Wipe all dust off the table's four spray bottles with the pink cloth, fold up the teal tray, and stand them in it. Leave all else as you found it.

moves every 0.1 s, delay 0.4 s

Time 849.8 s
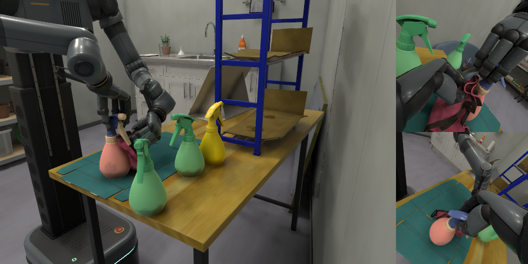C519 R436560442495600503538500592011t516529623i524557625m506556625r487552620e349487403 L444575445427545448440496580001t514471623i523454623m506453625r488457619e428539570

L502505497497504499500
L504514499498501504500
L502510502501497505500
L497501504505493504500
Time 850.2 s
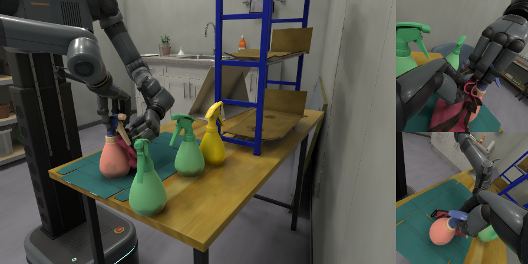C519 R436560441495600503538500592011t516529623i524557625m506556625r487552620e349487403 L444573444428547450444503583001t514471623i523454623m506453625r488457619e429538570

L492496504507492504500
L492495504506492504500
L494497502
hold
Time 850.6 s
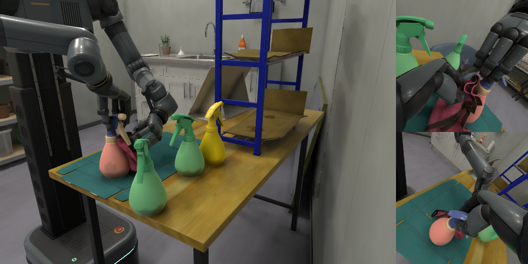C519 R436560441495600503538500592011t516529623i524557625m506556625r487552620e349487403 L445576444426544449444501583001t514471623i523454623m506453625r488457619e430538568

hold
L498500499
hold
L499500500
